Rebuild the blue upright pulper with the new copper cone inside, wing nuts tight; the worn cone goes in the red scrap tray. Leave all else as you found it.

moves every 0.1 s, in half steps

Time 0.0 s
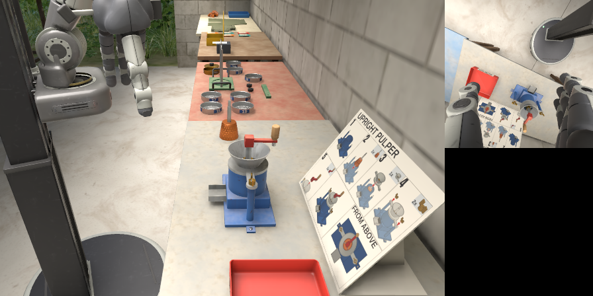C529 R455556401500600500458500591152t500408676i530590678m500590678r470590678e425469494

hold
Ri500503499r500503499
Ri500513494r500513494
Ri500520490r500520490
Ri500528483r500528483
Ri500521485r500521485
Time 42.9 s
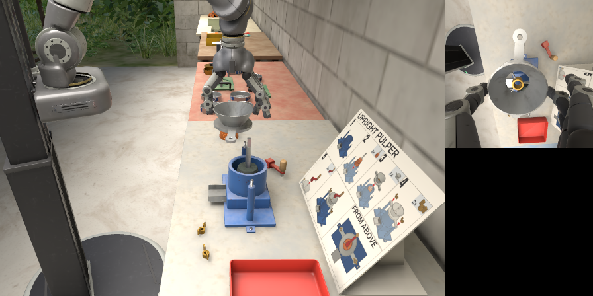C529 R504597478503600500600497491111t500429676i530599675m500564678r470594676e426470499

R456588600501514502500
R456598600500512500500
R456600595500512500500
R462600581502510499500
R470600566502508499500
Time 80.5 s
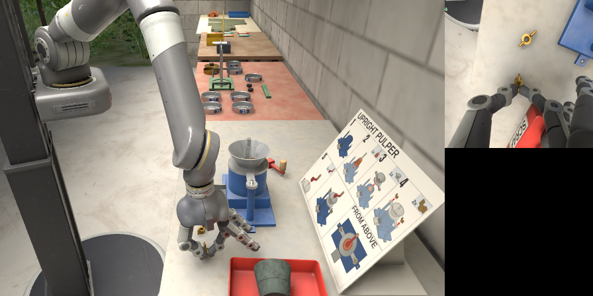C529 R489651392506600502595493531000t500487675i530613667m500509678r470609670e450507445

R518414524500530500500i500492505r500499500e500448561
R531396539500546500500i500492505r500501499
R538394549500558500500i500492505
R542396554500564500500
R543404556503568501500
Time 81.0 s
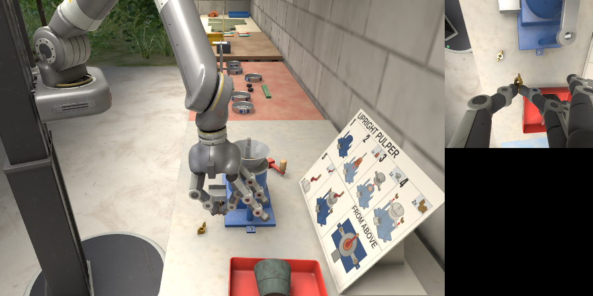C529 R497624403508600498599492485000t500487675i530601674m500509678r470603673e449492467

R544428555503570501500
R544458555501568502500
R544484555501566502500
R544498553500566500500
R538508547500558500500e531530559
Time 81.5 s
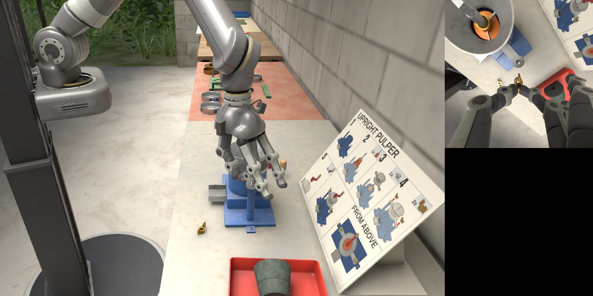C529 R509614418505600495569493428000t500487675i530600675m500509678r470603673e454492487

R531512539500548500500
R520510525500530500500
R508508512500514500500
hold
R500502500
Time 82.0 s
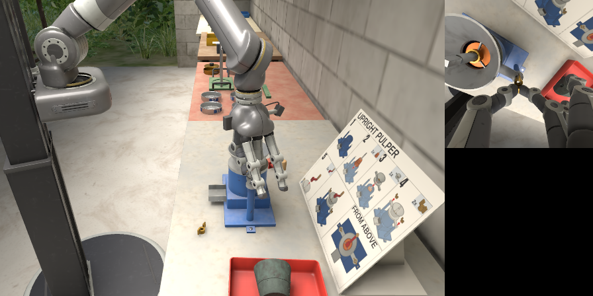C529 R514616424503600494548493413000t500487675i530600675m500509678r470603673e458496495

R500500500502500499500
R500500500
hold
hold
R498502501497500499500
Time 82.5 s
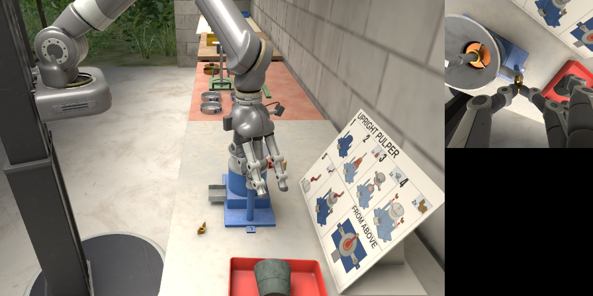C529 R514616424504600495548493413000t500487675i530600675m500509678r470603673e458496494

R498506501497500497500
R499512503
R501518502499500498500
R500516500
R500508500
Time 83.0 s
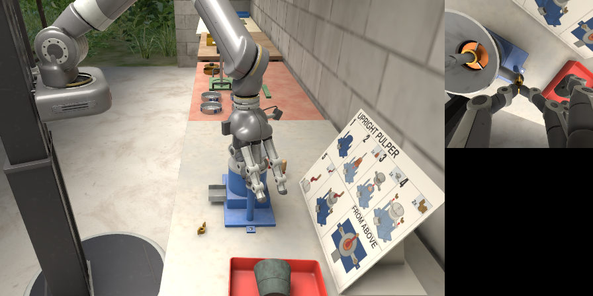C529 R514619424505600493548491413000t500488675i530600675m500509678r470603673e459497494

R500504500
hold
hold
hold
R501500502t500506497m500489495r500503499
Rt500500501m500499500r500501500
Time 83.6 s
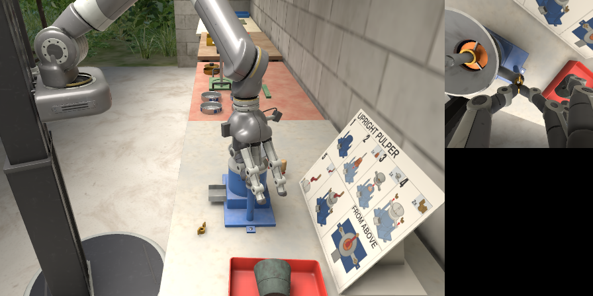C529 R514620424506600493548491413000t500487675i530600675m500509678r470604673e459497494

Rt500498500m500501500
R501502502500494500500t500497500m500502500
R495502504501470502500t500496499m500503499
R489500505500446506500t500491500i500507496m500509500r500506496
R480500502499436504500t500484500i500514491m500518499r500508495
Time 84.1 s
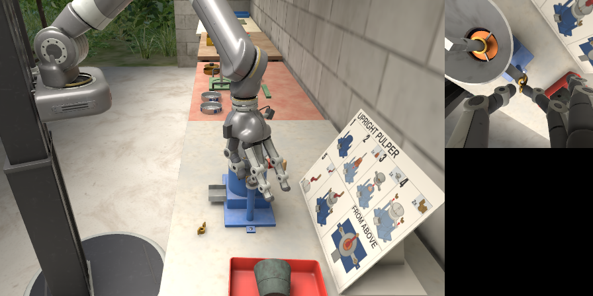C529 R512620425505600494571493430014t500481675i530603673m500518678r470604673e457495491

R472500498501432502500i500519487m500519499r500515489
R469500495502432499500i500516488m500514499r500511492
R470500492500436500500i500511491m500503500r500514489
R475500506500448500500i500507494m500498501r500512490
R480500523501460502500m500496501r500509492
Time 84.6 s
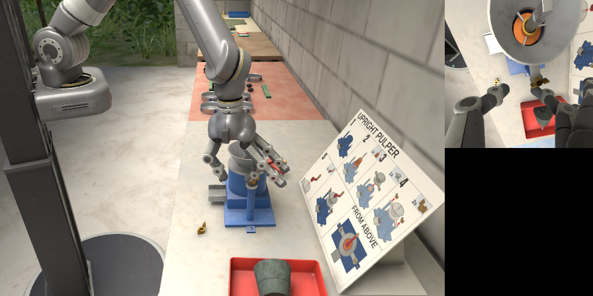C529 R505620424507600498598492480043t500469675i530623658m500535679r470619662e449487482

R495500539501478502500m500494500
R522502556m500492499r500505496
R545504538m500498500r500508493
R556504506r500505496e533530511
R545504471m500504501r500504497
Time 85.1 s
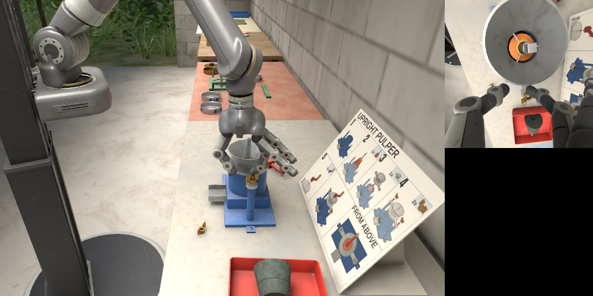C529 R513620431507600499599493486033t500469675i530624657m500525677r470624658e451488485

R526502450m500505501
R494500447m500506501
R467500456
R448500482m500503500
R447498510
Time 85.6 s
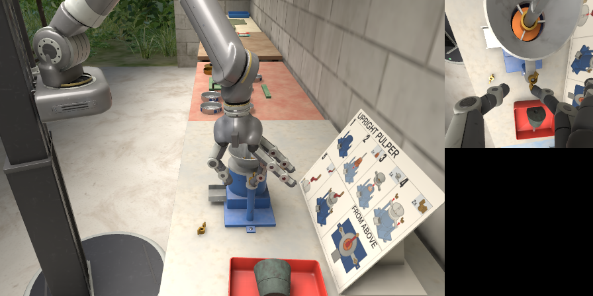C529 R507621422507600499599493486043t500469675i530624657m500535679r470624658e451490479

R464500538m500497499
R488500554m500494499
R520502559m500492499
R545502543m500494499
R555504508
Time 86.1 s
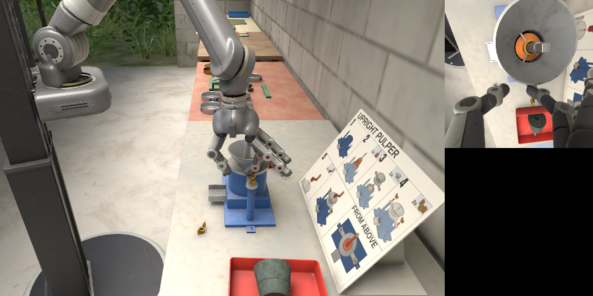C529 R509620432507600498599493486033t500469675i530624657m500525677r470624658e449487484

R551504476m500503501
R528502454m500504502
R500500446m500505502
R469498455m500505501
R451498476
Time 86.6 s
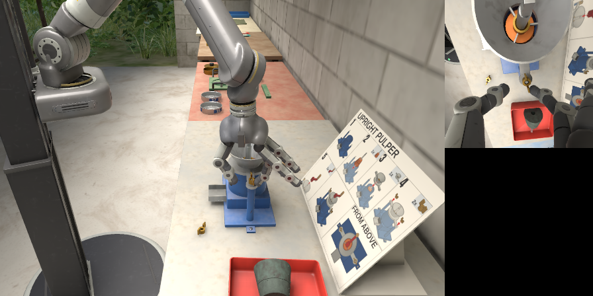C529 R511621422507600499599493486041t500469675i530624657m500533679r470624658e453491479

R448500508
R459500536m500497499
R487500552m500495499
R515502560m500493498e504498539
R541500544m500495499
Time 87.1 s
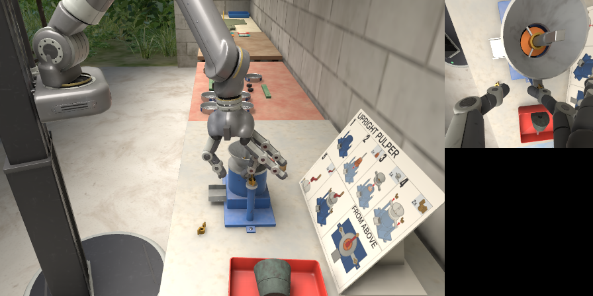C529 R506621431507600498599493485034t500469675i530624657m500526677r470624658e448486484

R557502514
R552504478m500503501
R533504456m500505502
R500500448
R473498452m500505501
